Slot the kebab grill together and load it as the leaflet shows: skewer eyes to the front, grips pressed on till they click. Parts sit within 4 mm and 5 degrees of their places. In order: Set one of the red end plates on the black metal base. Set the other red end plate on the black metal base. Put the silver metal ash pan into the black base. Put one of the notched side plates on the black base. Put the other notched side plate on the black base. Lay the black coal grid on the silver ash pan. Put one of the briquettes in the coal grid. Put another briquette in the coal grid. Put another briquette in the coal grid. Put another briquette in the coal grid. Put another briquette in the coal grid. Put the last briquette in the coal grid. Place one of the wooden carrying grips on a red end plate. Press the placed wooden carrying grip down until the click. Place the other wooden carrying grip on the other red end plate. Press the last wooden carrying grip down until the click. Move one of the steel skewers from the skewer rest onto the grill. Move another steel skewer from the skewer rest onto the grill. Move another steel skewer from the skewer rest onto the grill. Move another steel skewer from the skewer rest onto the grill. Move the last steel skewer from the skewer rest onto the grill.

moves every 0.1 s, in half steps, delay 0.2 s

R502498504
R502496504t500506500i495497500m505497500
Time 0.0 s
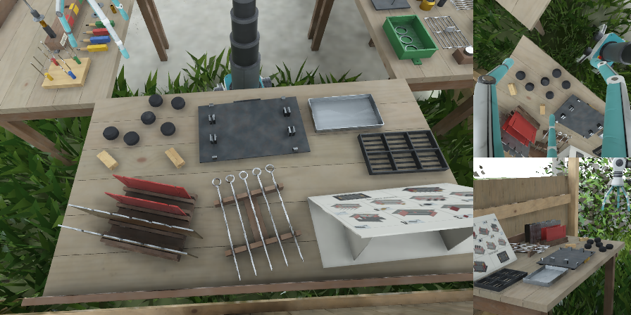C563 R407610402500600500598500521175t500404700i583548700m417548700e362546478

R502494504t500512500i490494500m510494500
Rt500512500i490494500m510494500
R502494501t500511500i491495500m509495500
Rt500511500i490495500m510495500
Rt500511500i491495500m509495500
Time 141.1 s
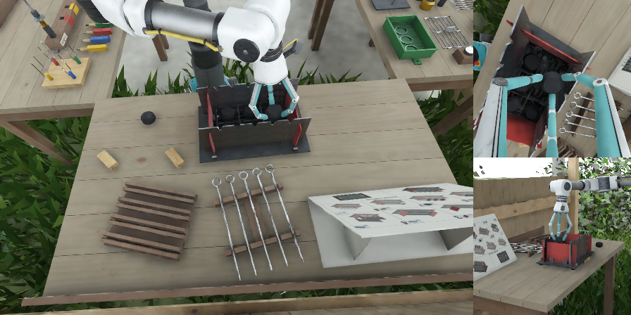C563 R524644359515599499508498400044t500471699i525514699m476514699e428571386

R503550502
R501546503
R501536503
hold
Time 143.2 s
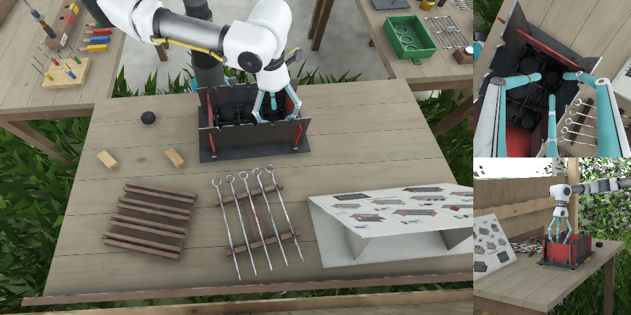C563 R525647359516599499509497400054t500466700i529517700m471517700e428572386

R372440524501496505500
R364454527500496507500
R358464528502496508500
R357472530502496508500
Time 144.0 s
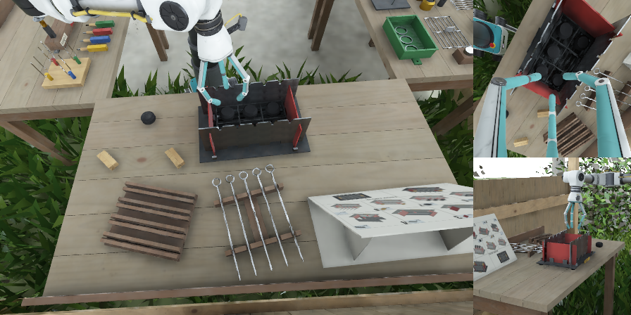C563 R488630365511599499514498401054t500467700i529517700m471517700e393564385

R353492529500496507500
R354494528502496508500
R355500529502496508500
R355508529502496508500
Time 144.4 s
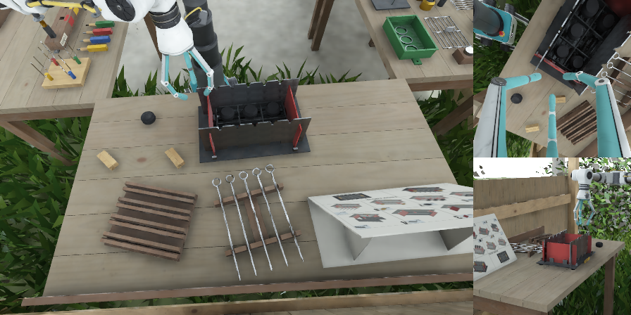C563 R464629369507600499516498401054t500467700i529517700m471517700e373562390

R357520530500496507500
R360532529500496507500
R370548528500496507500
R384562524
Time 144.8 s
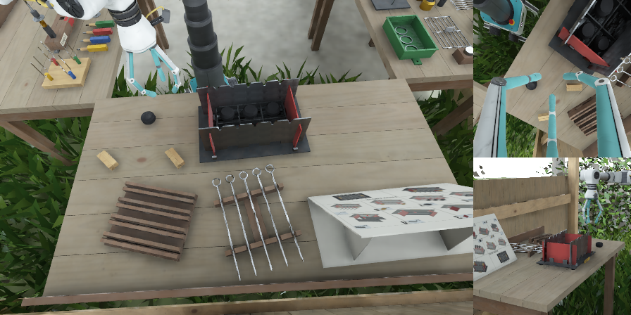C563 R441630373504600500518499402054t500467700i529517700m471517700e354561401

R407578520500496504500
R431586515
R457582510501498503500
R477570507
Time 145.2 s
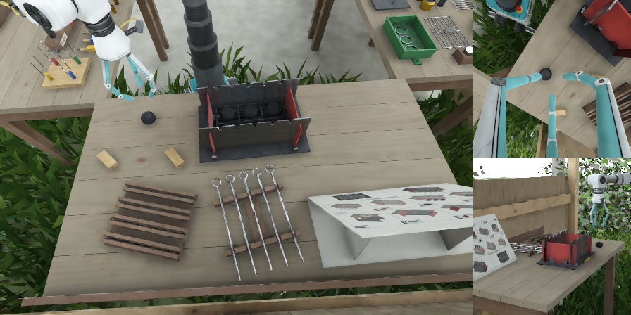C563 R422639376501600500520500402054t500467700i529517700m471517700e340562413

R491546504
hold
hold
hold
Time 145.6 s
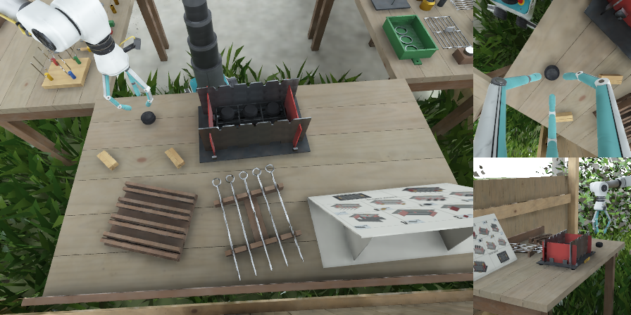C563 R416651377500600500521500402054t500467700i529517700m471517700e337565416

hold
R503520502t500498500i502501500m498501500e500500500
R503542502t500497500m497501500e505504496
R503572502i502501500
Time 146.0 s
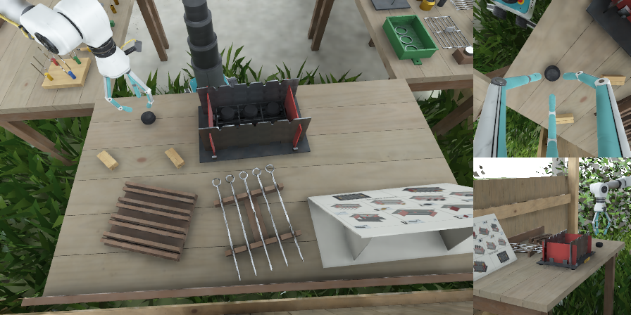C563 R416652377500600500521500402054t500466700i529517700m471517700e337565416

R503588502497500501500
R502586504
R500574504
R501546503
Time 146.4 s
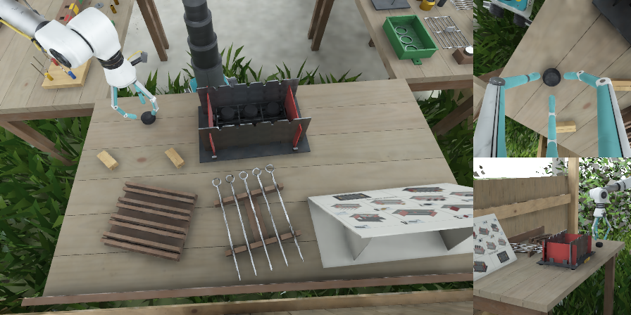C563 R416663377500600500521500402059t500464700i531518700m469518700e339567415

hold
hold
R501500503500500500500
hold
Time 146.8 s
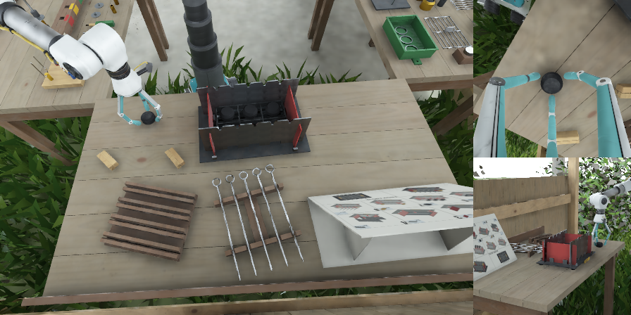C563 R416671377500600499521499402059t500464700i531518700m468518700e340570414

hold
Rt500503500i497499500m503499500
Rt500505500i495497500m505498500
Rt500506500m505498500
Rt500506500i496497500m505497500
Rt500506500i495497500m505497500
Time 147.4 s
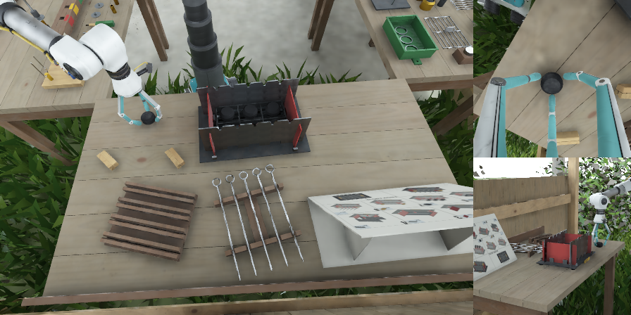C563 R416671377500600500521500402054t500467700i529517700m471517700e340570414

Rt500501500i499500500m501499500
Rt500506498i493496498m507495498
Rt500511497i486492496m514491496
R501496503t500515496i482489494m519489494
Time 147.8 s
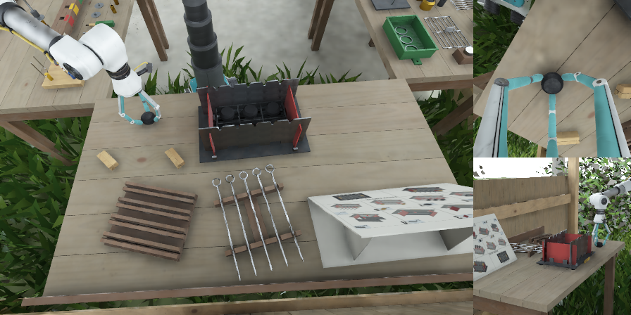C563 R416671377500600500521500402047t500471700i526515700m474516700e340570414

R501480503i482489494
R502462504
R506436501
R513418501
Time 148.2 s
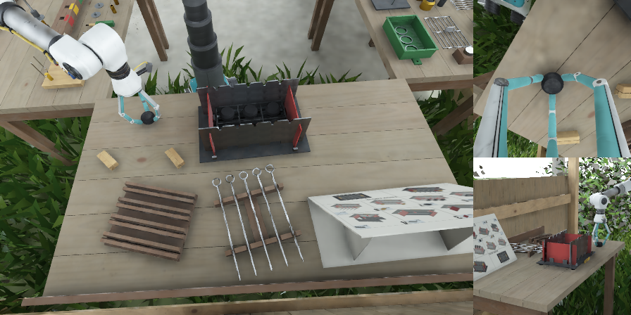C563 R416670377500600500521500402044t500472699i525515699m475515700e340570414

R534404494
R554402490500502500500
R584406484
R604414480500504500500
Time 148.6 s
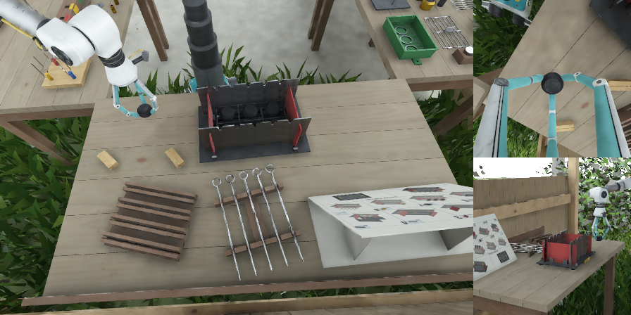C563 R418658377500600499521499402044t500472699i525515699m475515700e339567414

R621424476500504500500e586490425
R629434474499506502500
R634444474
R636450473497506501500
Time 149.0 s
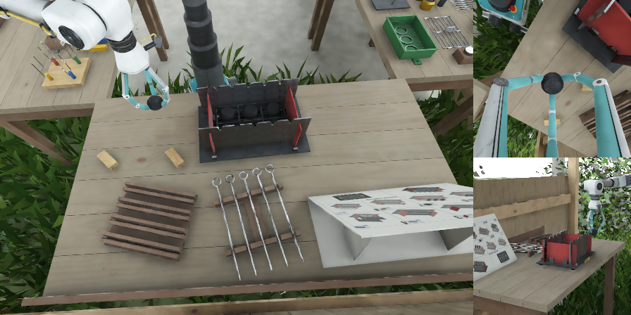C563 R434645373500600499519499402044t500472699i525515699m475515700e349566405

R636456473
R637460472497506498500
R639466473
R642470472498506499500
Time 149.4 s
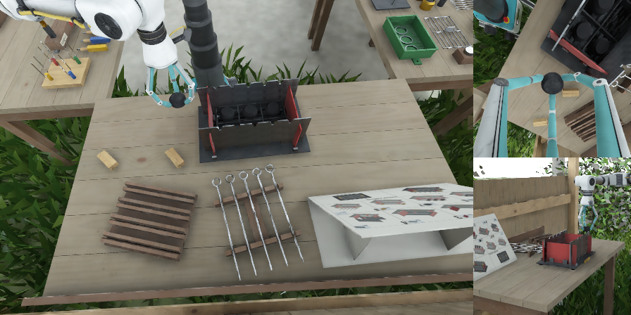C563 R455638369499600499517499401044t500472699i525515699m475515700e367565393

R642476472
R643484473498506499500
R642498472
R638510475497506498500
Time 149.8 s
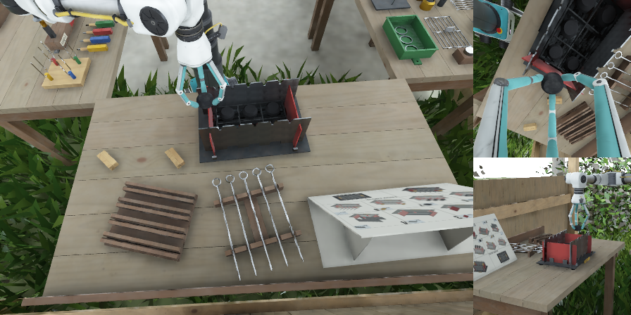C563 R477633364499600499514499401044t500472699i525515699m475515700e388564386

R625530476
R610548479496504500500
R586568484
R563580488
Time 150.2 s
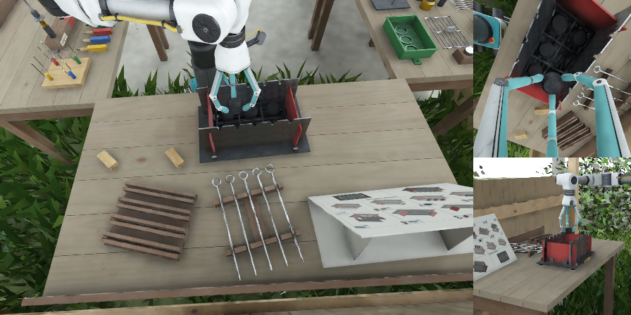C563 R498636359500600498511498401044t500472699i525515699m475515700e410564383

R539584493
R522576499m519490494
R509566501
R505554503
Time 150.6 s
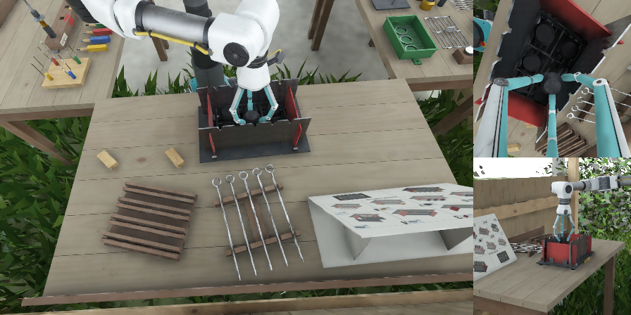C563 R508648357499600497510497401044t500472699i525515699m475515700e422569385

R501548503
R501542503
R501528503
hold
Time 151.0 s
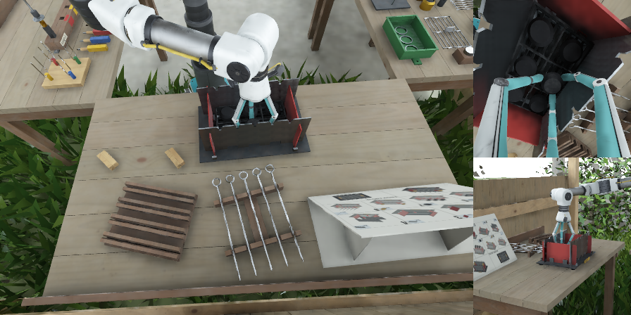C563 R509657357500600497510497401044t500472699i525514699m475515699e424574386

R501504503
hold
hold
R501498503500502500500t500506499i491495498m509494498
Rt500499500i500499500m500499500
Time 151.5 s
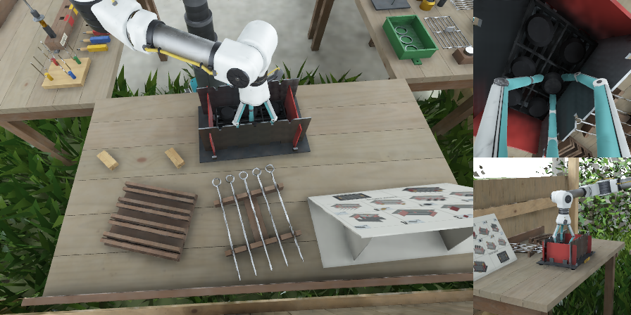C563 R509660357500600497510497401044t500473699i525515699m476516699e424576386

R501496503i501500500m499500500
R501494503t500498500i501500500m499500500
R502492504t500497500i501500499m499501499
R501486503t500496501i501501500m498501500
R501472503t500495501i502501500m498501500
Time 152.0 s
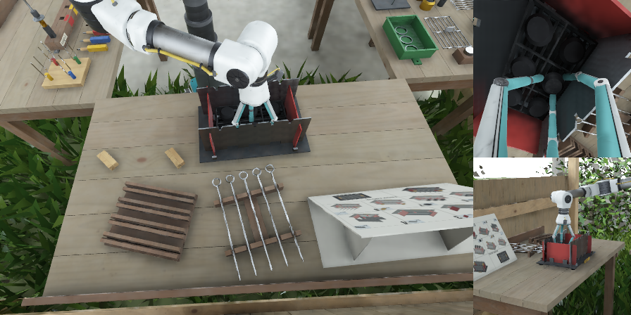C563 R508660357500600497509497400047t500473699i528516700m474517700e424576386

R501454503t500495500
R501424503i501500500
R499400502500504500500t500499500m499500500
R491380499503516499500m499499500
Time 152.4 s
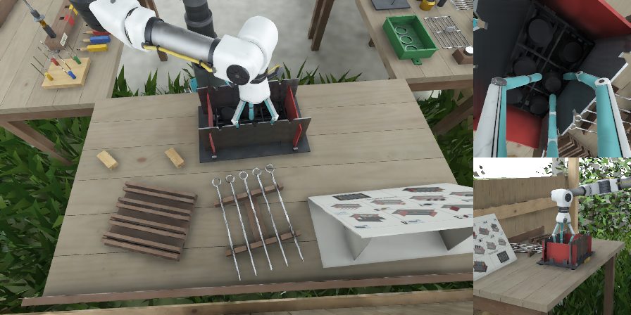C563 R509657357500600497509497400054t500467699i529517700m472518700e424574386

R483376497504532500500
R472388493507550500500
R465408489509564501500
R457432486510576499500
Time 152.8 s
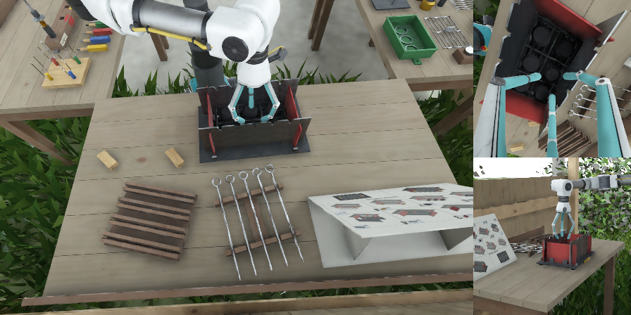C563 R507641356500600498503498400055t500466699i529517700m471517700e422567384

R454448484511582497500
R450466487509586496500
R450476487509588496500
R448486486509590493500
